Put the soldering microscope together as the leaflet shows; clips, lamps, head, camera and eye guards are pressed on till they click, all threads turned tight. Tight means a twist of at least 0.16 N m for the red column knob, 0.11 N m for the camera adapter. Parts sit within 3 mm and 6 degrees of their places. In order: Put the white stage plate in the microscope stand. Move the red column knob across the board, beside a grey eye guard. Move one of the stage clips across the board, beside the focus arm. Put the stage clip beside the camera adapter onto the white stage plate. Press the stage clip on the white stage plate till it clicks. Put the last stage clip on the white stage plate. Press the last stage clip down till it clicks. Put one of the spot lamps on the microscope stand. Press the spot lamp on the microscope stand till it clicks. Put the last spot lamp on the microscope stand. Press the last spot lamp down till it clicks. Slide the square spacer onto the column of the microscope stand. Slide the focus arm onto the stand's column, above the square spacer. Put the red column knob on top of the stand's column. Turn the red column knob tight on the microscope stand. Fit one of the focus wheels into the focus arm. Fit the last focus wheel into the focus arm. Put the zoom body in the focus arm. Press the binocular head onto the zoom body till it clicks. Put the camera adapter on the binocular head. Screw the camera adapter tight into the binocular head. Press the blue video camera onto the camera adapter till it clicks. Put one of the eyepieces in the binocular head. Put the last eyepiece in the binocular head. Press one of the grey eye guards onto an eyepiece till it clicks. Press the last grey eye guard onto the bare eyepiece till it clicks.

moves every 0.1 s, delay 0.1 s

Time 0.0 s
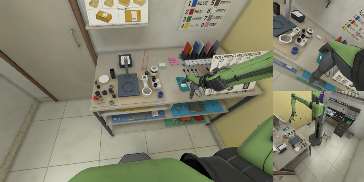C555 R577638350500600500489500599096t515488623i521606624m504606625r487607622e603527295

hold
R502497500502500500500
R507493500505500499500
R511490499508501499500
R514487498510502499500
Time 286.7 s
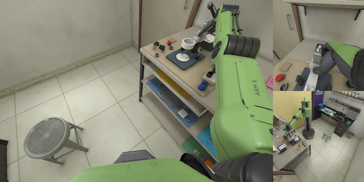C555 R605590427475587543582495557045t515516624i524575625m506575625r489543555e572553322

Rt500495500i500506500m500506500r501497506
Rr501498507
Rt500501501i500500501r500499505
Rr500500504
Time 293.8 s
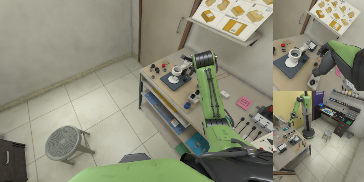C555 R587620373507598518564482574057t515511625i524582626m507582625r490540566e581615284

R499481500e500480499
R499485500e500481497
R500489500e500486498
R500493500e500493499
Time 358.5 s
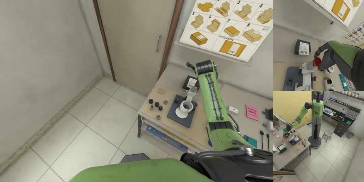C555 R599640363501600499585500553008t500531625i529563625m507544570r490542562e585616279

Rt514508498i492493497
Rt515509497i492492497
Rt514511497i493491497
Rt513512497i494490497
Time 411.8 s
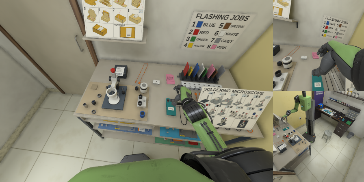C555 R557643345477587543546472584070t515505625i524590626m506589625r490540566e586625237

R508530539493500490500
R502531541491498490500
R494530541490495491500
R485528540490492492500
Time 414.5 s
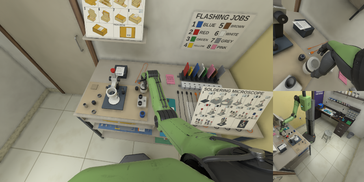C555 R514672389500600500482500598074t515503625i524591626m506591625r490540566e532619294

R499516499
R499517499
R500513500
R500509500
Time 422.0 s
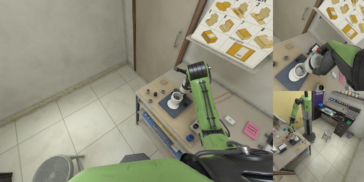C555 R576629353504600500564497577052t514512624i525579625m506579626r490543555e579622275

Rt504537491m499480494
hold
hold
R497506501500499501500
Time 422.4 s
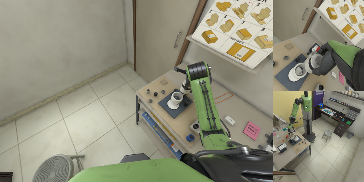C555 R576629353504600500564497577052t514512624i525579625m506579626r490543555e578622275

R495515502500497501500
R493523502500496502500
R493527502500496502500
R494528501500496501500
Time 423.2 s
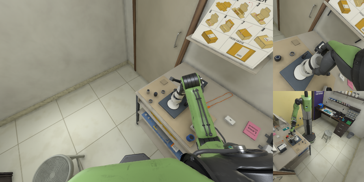C555 R573647354501600500557499582052t515512624i525579625m506579626r490543555e575627267

hold
R499498500501500500500
hold
hold
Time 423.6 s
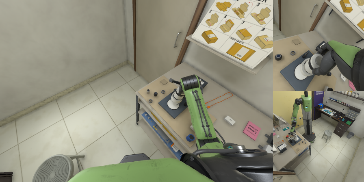C555 R573648354501600500556499583052t515512624i525579625m506579626r490543555e575627266

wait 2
R499498499
R498497499
hold
R499498500
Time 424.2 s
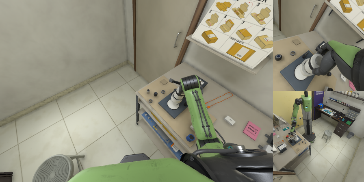C555 R572648354501600500556499583052t515512624i525579625m506579626r490543555e575627266

hold
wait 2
R498499500500499500500
R497499501
Rt504537491
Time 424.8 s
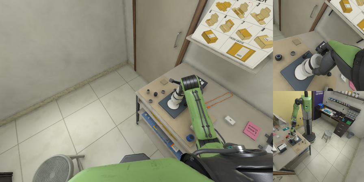C555 R572648355501600500555499583052t515512624i525579625m506579626r490543555e574627266

R499499500
R500501499
R500502499500499500500
R499503499
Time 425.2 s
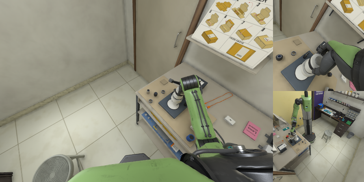C555 R572649355501600500555499583052t516512624i525579625m506579626r490543555e574627266

R499503500
R499504500
R499504499
R500503499500499500500
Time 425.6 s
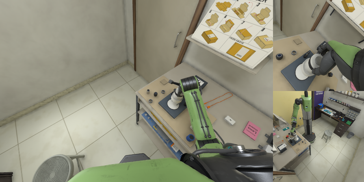C555 R572651355501600500554500584052t516512624i525579625m506579626r490543555e574628265

R500503500
R499503500
R499503500
R500503500
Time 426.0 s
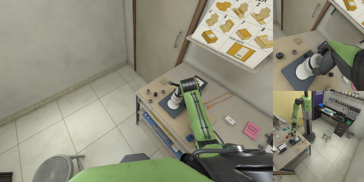C555 R572653355501600500554500584052t516512624i525579625m506579626r490543555e574628264

R500503500
R499504500500499500500
R500505500
R501507500
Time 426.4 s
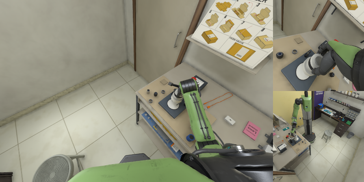C555 R572655355501600500553499585052t516512624i525578625m506578625r490543555e574628264

R501507500
R500499500
hold
Rt501538490
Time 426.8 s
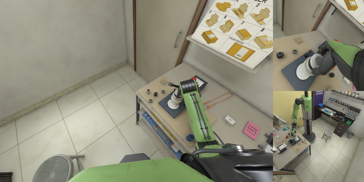C555 R572655355501600500553499585052t517511625i525578625m506578625r490543555e574628264

hold
hold
hold
R499502500500502501500
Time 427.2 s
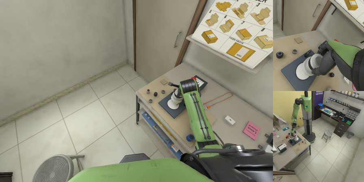C555 R572655355501600500553499585052t516511624i525578625m506578625r490543555e574628264

R500503500501503502500
R500503499501503502500
R500503499501504502500
R500503500501504503500
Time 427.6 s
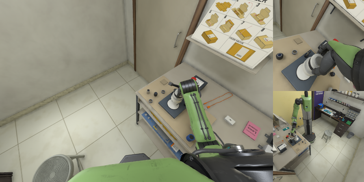C555 R572655355499600502556499583052t515512624i525578625m506578625r490543555e575628264

R500503500501504502500
R500503500500503502500
R500503500500503502500
hold
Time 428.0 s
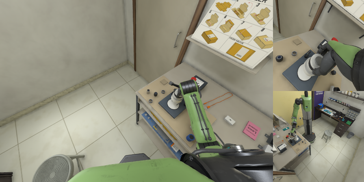C555 R572655355496600504560499580051t514512624i525578625m505578625r490543555e575628263

R501503500500501501500
hold
R500503500
Rt506538491i497483497
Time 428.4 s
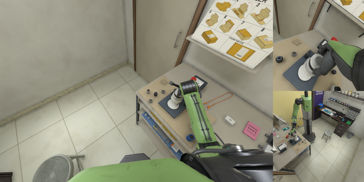C555 R572655355495600505561499579051t513512624i525577625m505578625r490543555e575628263

R500503500498499500500
R500503500498497499500
R500503501497496498500
R500503500497496498500
R499503500498496498500
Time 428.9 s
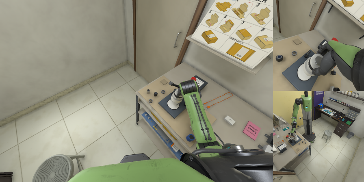C555 R572655355498600503558499582052t515511624i525578625m505578625r490543555e574628264

R499503501498496498500
R499503501497496498500
R499503501497496498500
R499503501498496498500
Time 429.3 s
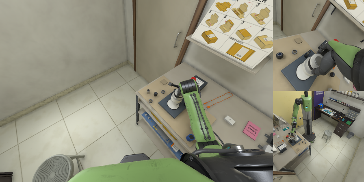C555 R572655355500600501553499585052t517511625i525578625m505577625r490543555e574628264

R499503501498496498500t501538491i497483497m501483495
R499503501498495498500
R499503501498495498500
R499503501498495498500t499539490m501484495
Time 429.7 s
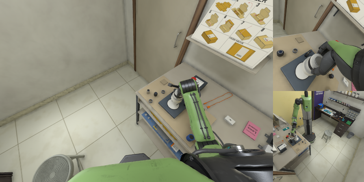C555 R572655355504600499548499588052t518511625i524578625m505577625r490543555e574628264

R499503501498495498500
Rt497539490
hold
hold
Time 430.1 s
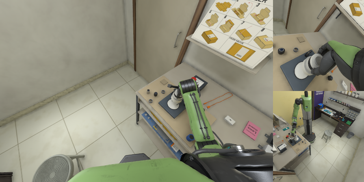C555 R572655355507600498544499590052t518511625i523578625m505577625r490543555e574628264

R500502501499501501500
R500502500500503502500
R500503500501504503500
R501503500501504503500
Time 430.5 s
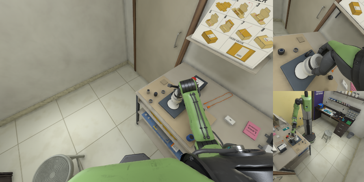C555 R572655355505600498546499589052t516511624i524578625m505578625r490543555e574628264

R501502500500504502500
R501503500500504503500
R501503500501505503500
R501502500501505503500
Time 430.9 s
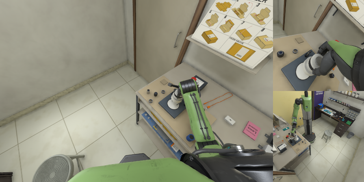C555 R572655355502600500551499586052t513511624i524578625m505578625r490543555e574628264

R502502500500504503500
R502503500500504503500
R501503500501505503500
R501503499501505503500t506538491m501482495
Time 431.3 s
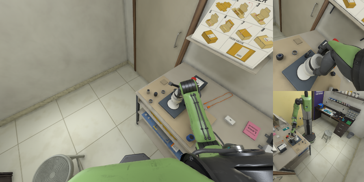C555 R572655355498600503557499582051t511512624i524578625m506579625r490543555e574628264

R502503499501505503500
R502503499501505503500
R501503499501505503500
R501503500502505503500t508538491m499481495
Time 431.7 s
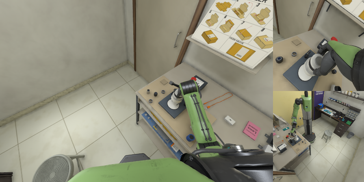C555 R572655355494600506563499577052t511512624i524578625m507579625r490543555e575628263

R501503500502505503500
R501503500501504503500
R500500500501503502500
Rt509538490
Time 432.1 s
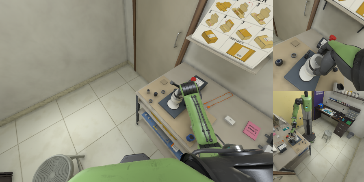C555 R572656355490599509568500574052t512512624i524578625m507579625r490543555e575628261

hold
hold
R500502500499499499500
R500504500499497499500
